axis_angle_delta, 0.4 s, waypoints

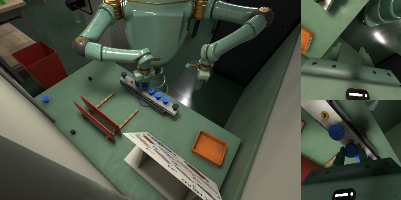R 362 -83 977, 0 0 -100, -33 94 -1, 36. L 399 217 1032, 0 0 -100, -99 17 0, 56. Base. Camera 954 -85 1657, -58 4 -81, 4 100 2

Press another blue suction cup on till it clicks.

right position: -0.5 -0.1 -0.9; gripper: 2.6
left position: 0.0 0.0 0.0
base: 0.0 0.0 0.0
